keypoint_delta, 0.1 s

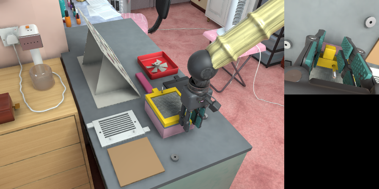R 176 617 577, -1 100 0, -92 -1 -40, 35. Base. Camera 705, 1 65 76, 100 -2 0

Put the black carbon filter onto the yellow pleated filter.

R500486500 B500500500
